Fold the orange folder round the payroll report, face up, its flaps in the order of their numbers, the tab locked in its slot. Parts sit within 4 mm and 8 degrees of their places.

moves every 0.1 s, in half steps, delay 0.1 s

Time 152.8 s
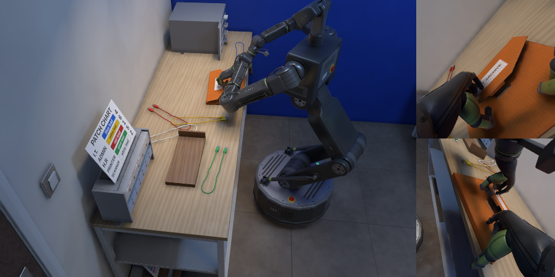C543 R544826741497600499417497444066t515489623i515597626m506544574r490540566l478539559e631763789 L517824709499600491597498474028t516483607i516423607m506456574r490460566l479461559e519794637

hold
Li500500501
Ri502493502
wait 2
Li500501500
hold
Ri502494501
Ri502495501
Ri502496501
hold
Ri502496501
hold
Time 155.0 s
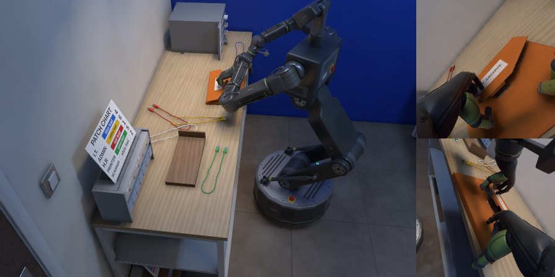C543 R545826741497600499417497444066t515489623i515598625m506544574r490540566l478539559e631763789 L517824709499600491597498474028t516483607i516423608m506456574r490460566l479461559e519794637

Ri502496501 L503522505505516491500i500501499
Ri502495501 L495522504505514496500
L487514502504506503500i500501500
Ri502494502 L480510501503502507500
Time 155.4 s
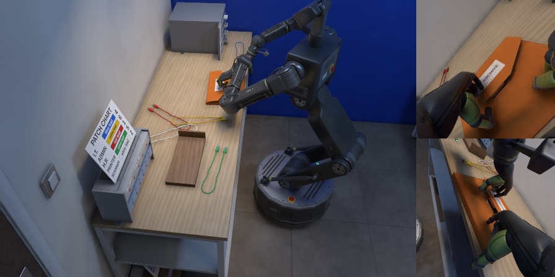C543 R545826741497600499417497444066t515489623i515598625m506544574r490540566l478539559e631763789 L518827710502600493594495467028t516483607i516425607m506456574r490460566l479461559e519795634

Ri502493502 L480508501503502507500
Ri502492502 L482508500503500505500i499498501
L487510500502500504500
Lt500499499i499497501
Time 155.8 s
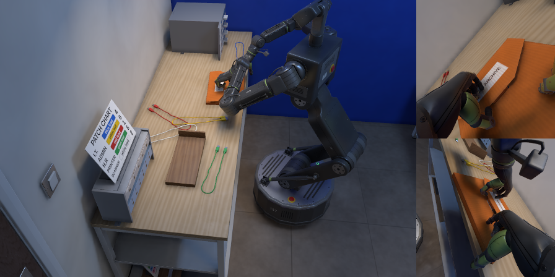C543 R544826741497600499417497444066t515489623i515598626m506544574r490540566l478539559e631763789 L514829711498600495594501465028t516484607i516426607m506456574r490460566l479461559e519795632

L493502499501498502500t499498499
L495500498
Lt499498499i499498501
hold
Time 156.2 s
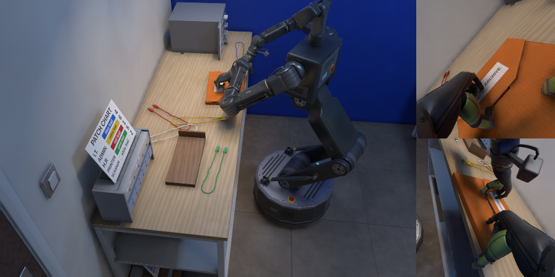C543 R544826741497600499417497444066t515489623i515597626m506544574r490540566l478539559e631763789 L513829711496600496594502466028t516483607i516424607m506456574r490460566l479461559e519795632

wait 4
Li500500501
hold
Lt499498499
hold
hold
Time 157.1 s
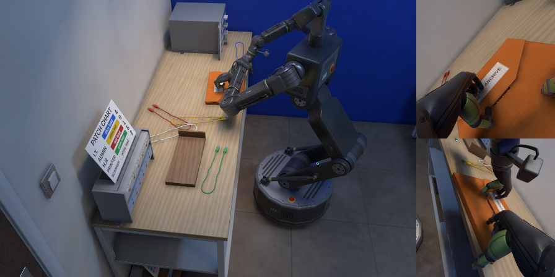C543 R544826741497600499417497444066t515489623i515597626m506544574r490540566l478539559e631763789 L513829711496600496594502466028t516483607i516423608m506456574r490460566l479461559e519795632

hold
Li500501500
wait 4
Li500501500
hold
Lt499499499i500501499
hold
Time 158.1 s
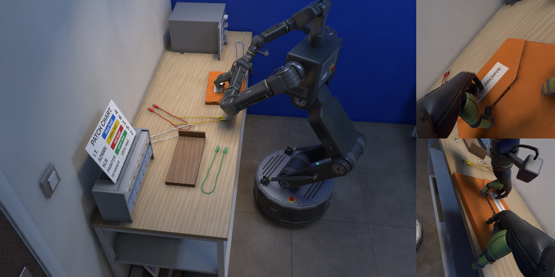C543 R544826741497600499417497444066t515489623i515597626m506544574r490540566l478539559e631763789 L513830711496600496594502466028t516482607i516423608m506456574r490460566l479461559e519795632

hold
hold
hold
L496500497500500500500
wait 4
Lt500500499
hold
hold
hold
L497498499t499500500
hold
hold
L497500499501500502500
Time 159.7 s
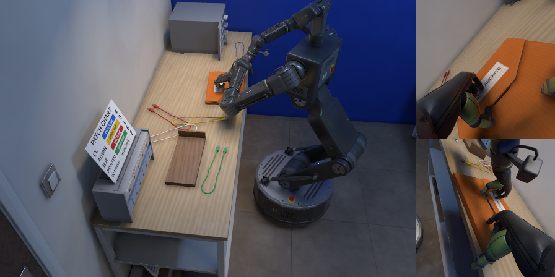C543 R544826741497600499417497444066t515489623i515597626m506544574r490540566l478539559e631763789 L513830711496600496594502466027t516483606i516424607m506456574r490460566l479461559e519795632

L499502498
L499504498500500504500
L499504498500500504500
hold
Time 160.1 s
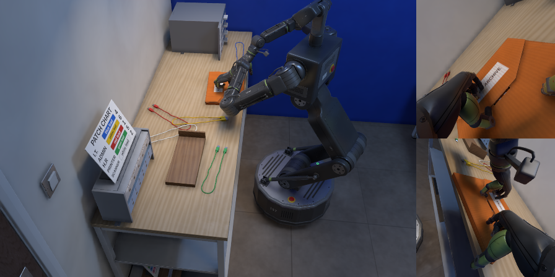C543 R544826741497600499417497444066t515489623i515597626m506544574r490540566l478539559e631763789 L513830711494600496594504466028t516483606i516424607m506456574r490460566l479461559e519795632

L497502499501500502500
hold
hold
hold
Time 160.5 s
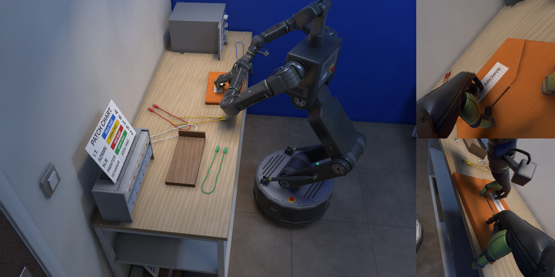C543 R544826741497600499417497444066t515489623i515597626m506544574r490540566l478539559e631763789 L513831711493600496594505466028t516483606i516424607m506456574r490460566l479461559e519796632

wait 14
Ri501492502
hold
Lt500499499
Ri502493501
Ri502494501
hold
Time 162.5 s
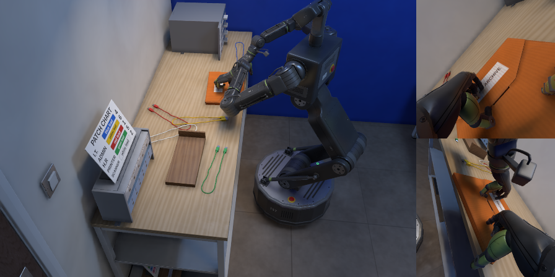C543 R544826741497600499417497444066t515489623i515597626m506544574r490540566l478539559e631763789 L513831711493600496594505466027t516483606i516424607m506456574r490460566l479461559e519796631

Ri502495501 L497498499
hold
hold
Ri502494501
hold
hold
Ri503493502
Ri503492502
hold
Ri502492502 Lt499500500
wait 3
Lt500501500i500498500
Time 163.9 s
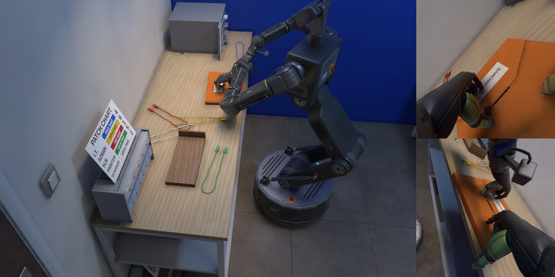C543 R544826741497600499417497444066t515489623i515597626m506544574r490540566l478539559e631763789 L513830711493600496594506466028t516483606i516424607m506456574r490460566l479461559e519796632

Ri502493501 L501500497499500498500t500502501
L503500496t500505503i499496503
Ri502494501 L504498498498500496500t500505503
L505496497498500496500t499505505i499496506
Ri502493502 L505496497499500494500i499496506
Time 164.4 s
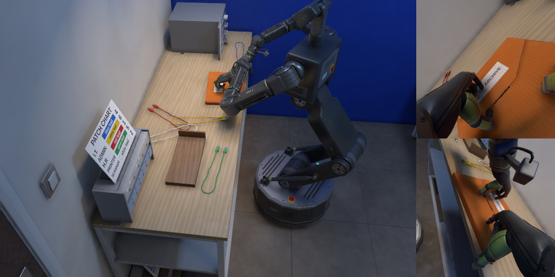C543 R544826741497600499417497444066t515489623i515597626m506544574r490540566l478539559e631763789 L513830711494600495594504466034t516488609i515421609m506456574r490460566l479461559e519796632

L505498497498500492500t499501502i499496505
Li500496503
L501506497497500495500t500499500
Ri502493501 L501508497
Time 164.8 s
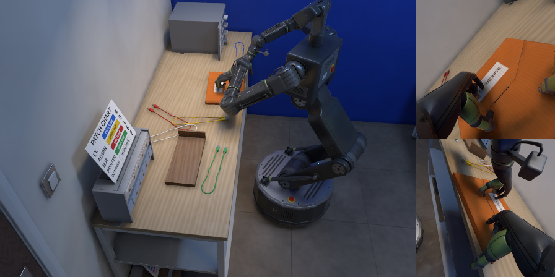C543 R544826741497600499417497444066t515489623i515598626m506544574r490540566l478539559e631763789 L514829711498600495594501466037t515489612i515418614m506456574r490460566l479461559e519795632

hold
Ri502494501 L501504497i500497501
L501498497500500500500
L501492497501500502500
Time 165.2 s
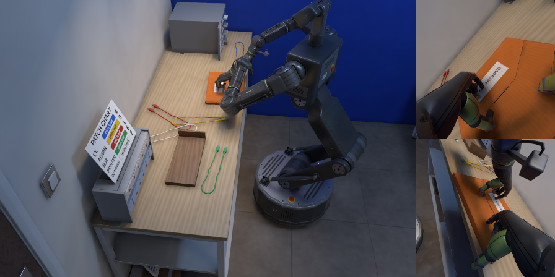C543 R544826741497600499417497444066t515489623i515598626m506544574r490540566l478539559e631763789 L515829710498600494594500466037t515489612i515417614m506456574r490460566l479461559e519795632

Ri502493502 L499486498502500504500
L500486500i500501499
Ri502493502 Li500502499
Ri502493501 Li500502499
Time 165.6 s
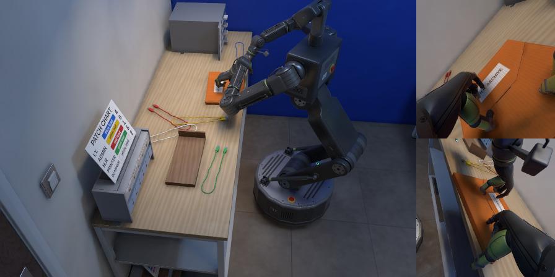C543 R544826741497600499417497444066t515489623i515597626m506544574r490540566l478539559e631763789 L514827710496600495594502466037t515489612i515416614m506456574r490460566l479461559e519795632

hold
Ri502494501
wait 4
Ri502493501
hold
hold
Ri502492502
hold
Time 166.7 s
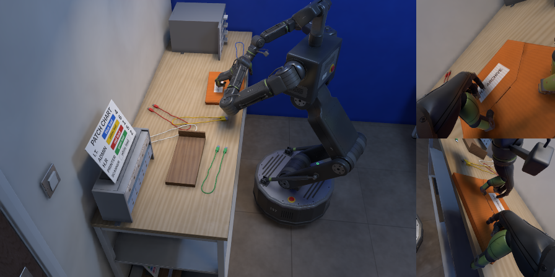C543 R544826741497600499417497444066t515489623i515597626m506544574r490540566l478539559e631763789 L515827710496600495594502466037t515489612i515417614m506456574r490460566l479461559e519795633

Ri501492502
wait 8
Ri502492502
hold
hold
Ri502493501
Ri502494501
hold
Ri502494501
hold
hold
hold
Ri502493502
hold
Ri502492502
hold
hold
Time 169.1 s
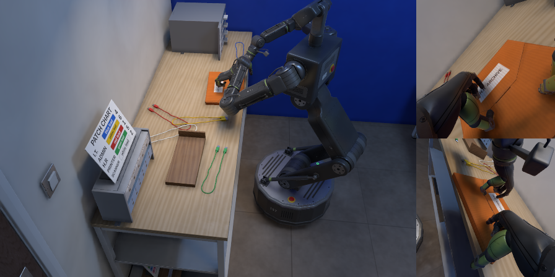C543 R544826741497600499417497444066t515489623i515597626m506544574r490540566l478539559e631763789 L515827710496600495594502466037t515489612i515417614m506456574r490460566l479461559e519795633

Ri502493501
R506518499 L499496498t500503505i500495508
R505512497i502494501 L499490498t501511512i500482512
R505504497t500498499i502495501 L498480496t500521510i500482509e493486503
R506486499 L498466492t500519505
R507466505 L497452484i500494499
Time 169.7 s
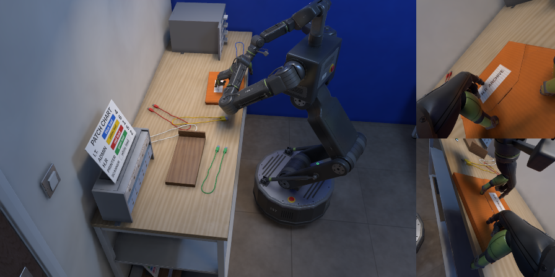C543 R545826741499600500417499444067t515489623i516598626m506544574r490540566l478539559e631762789 L514824710496600495594502466062t515505624i515398625m506456574r490460566l479461559e518794633

R507442514i501499501 L491440471t500504499
R512430525i499509498 L484434457
R515422535i498511497 L478430446e473446458
R517420540i498509497 L475430443498500501500e466422448
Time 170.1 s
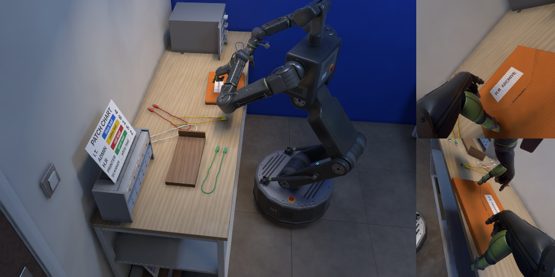C543 R547814745501600501417501444068t515488623i517599626m506544574r490540566l478539559e633757790 L511811703496600495594502466071t515512623i515396624m506456574r490460566l479461559e515789629

R517422540 L476436445e470418443
R516432537 L480446454e480430445
R510450526i500501500 L486460467e488444457
R508470516 L492474479e493460472
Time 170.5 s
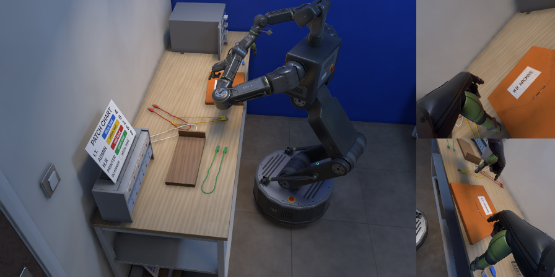C543 R550798754500600501417501444072t515488623i515605624m506544574r490540566l478539559e640751791 L506799693496600495594502466071t515512623i515396624m506456574r490460566l479461559e509773618

R505488506 L497488490e497480488
hold
hold
hold
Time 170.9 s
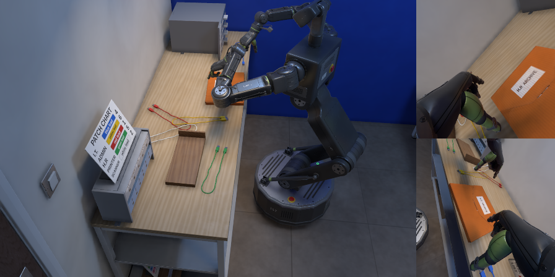C543 R551796755501600501417501444072t515488623i515606624m506544574r490540566l478539559e642750792 L505797691496600495594502466071t515512623i515396624m506456574r490460566l479461559e508767614

hold
hold
R504498498
hold
R504496498
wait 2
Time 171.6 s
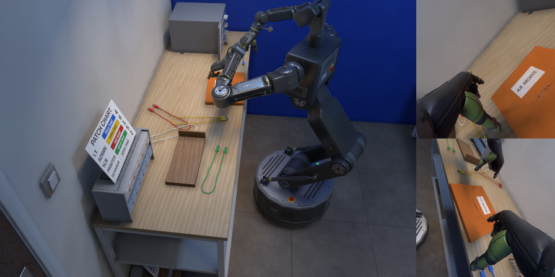C543 R551796755501600501417501444072t515488623i515606624m506544574r490540566l478539559e642750792 L505797691496600495594502466071t515512623i515396624m506456574r490460566l479461559e508767615

hold
hold
hold
hold
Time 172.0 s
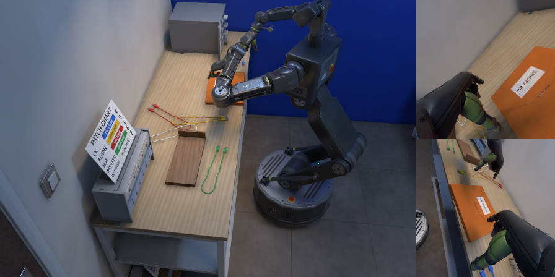C543 R551796755501600501417501444072t515488623i515606624m506544574r490540566l478539559e642750792 L505797691496600495594502466071t515512623i515396624m506456574r490460566l479461559e508767615

hold
hold
hold
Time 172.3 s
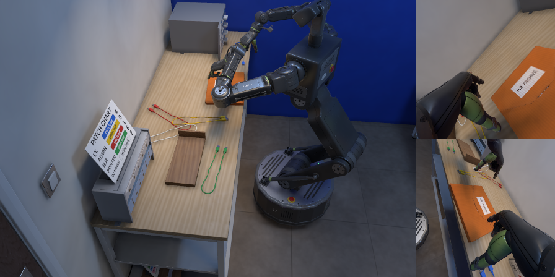C543 R551796755501600501417501444072t515488623i515606624m506544574r490540566l478539559e642750792 L505797691496600495594502466071t515512623i515396624m506456574r490460566l479461559e508767615

hold
hold
hold
hold
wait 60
done
